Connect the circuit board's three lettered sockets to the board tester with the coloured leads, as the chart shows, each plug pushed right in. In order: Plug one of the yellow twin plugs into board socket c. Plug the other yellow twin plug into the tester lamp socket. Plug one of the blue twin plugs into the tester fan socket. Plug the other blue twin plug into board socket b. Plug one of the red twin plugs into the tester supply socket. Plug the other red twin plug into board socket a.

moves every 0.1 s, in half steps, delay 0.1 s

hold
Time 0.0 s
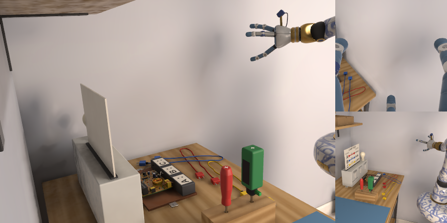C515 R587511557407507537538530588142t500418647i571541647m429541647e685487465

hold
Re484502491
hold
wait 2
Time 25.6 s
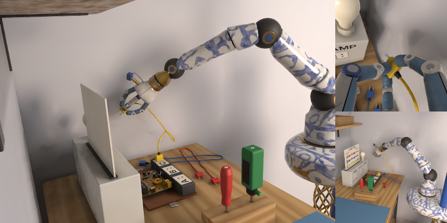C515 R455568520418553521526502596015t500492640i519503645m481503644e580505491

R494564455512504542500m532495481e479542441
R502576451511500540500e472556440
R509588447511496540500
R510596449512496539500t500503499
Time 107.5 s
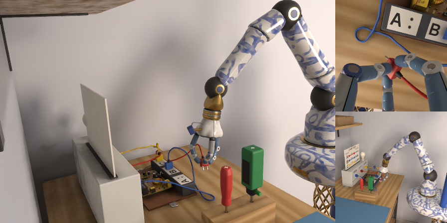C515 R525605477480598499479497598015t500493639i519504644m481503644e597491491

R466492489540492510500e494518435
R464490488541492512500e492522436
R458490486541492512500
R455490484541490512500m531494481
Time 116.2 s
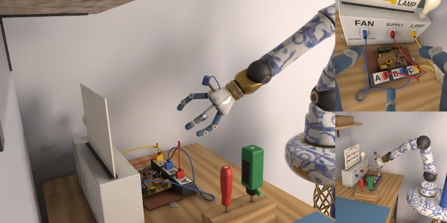C515 R515567465418557505513510599100t500442647i550529647m450529647e636489461

hold
hold
hold
hold
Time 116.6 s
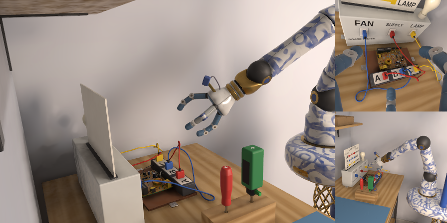C515 R515567464418557505513510599100t500442647i550529647m450529647e636490460

hold
hold
hold
hold
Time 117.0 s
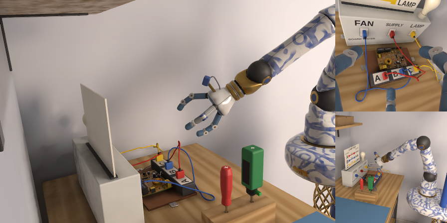C515 R515567464418557505513510599100t500442647i550529647m450529647e636490460

hold
hold
hold
hold
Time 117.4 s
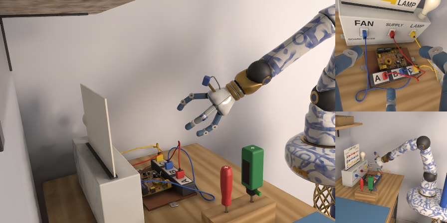C515 R515567465418557505513510599100t500442647i550529647m450529647e636490460

done
